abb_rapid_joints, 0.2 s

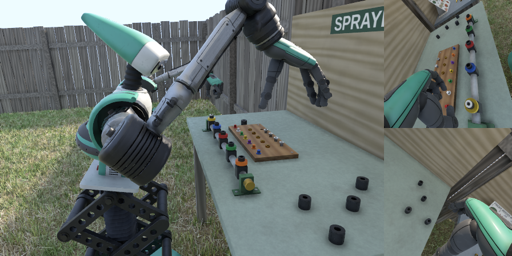R joints 133 80 -75 102 -89 99 -159, 452 -398 356, 1 0 -100, 100 0 1, 96, tips 15 -12 123, 21 106 124, 4 106 125, -13 107 122, -28 104 102. L joints 97 91 -66 91 122 -89 -55, 441 448 193, 0 -1 -100, -50 86 -1, 21, tips 16 -22 107, 17 -72 108, 6 -43 74, -9 -40 66, -21 -39 59. Torso joints 180. Base. Camera 190 -925 485, 9 95 -31, 99 -11 -5
T_ROB_R: MoveAbsJ [133.1,80.1,-74.5,101.9,-89.2,99.5,-158.5], vmax, fine, tool0;
T_ROB_R: g_MoveTo 96.0;
T_ROB_R: Set_thumb [14.9,-12.1,123.1];
T_ROB_R: Set_index [21.1,105.7,124.2];
T_ROB_R: Set_middle [3.9,106.3,125.3];
T_ROB_R: Set_ring [-12.5,106.7,121.6];
T_ROB_R: Set_little [-28.1,104.4,102.2];
T_ROB_L: MoveAbsJ [97.3,91.2,-66.4,90.6,122.2,-88.6,-55.3], vmax, fine, tool0;
T_ROB_L: g_MoveTo 21.1;
T_ROB_L: Set_thumb [16.3,-21.6,106.7];
T_ROB_L: Set_index [16.6,-72.0,107.6];
T_ROB_L: Set_middle [6.2,-43.4,73.8];
T_ROB_L: Set_ring [-9.5,-40.2,66.3];
T_ROB_L: Set_little [-20.9,-39.3,59.4];
Set_torso [179.6];
Set_base [0.0,0.0,0.0];

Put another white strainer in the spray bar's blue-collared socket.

T_ROB_R: Set_thumb [14.9,-12.0,123.1];
T_ROB_R: Set_index [21.1,105.6,124.2];
T_ROB_L: MoveAbsJ [97.3,91.3,-66.5,90.6,122.1,-88.5,-55.4], vmax, fine, tool0;
T_ROB_L: g_MoveTo 27.0;
T_ROB_L: Set_thumb [17.3,-15.6,115.2];
T_ROB_L: Set_index [17.1,-81.0,118.1];
T_ROB_L: Set_middle [5.7,-44.4,86.8];
T_ROB_L: Set_ring [-9.5,-40.2,66.4];
T_ROB_L: Set_little [-20.7,-39.3,59.5];
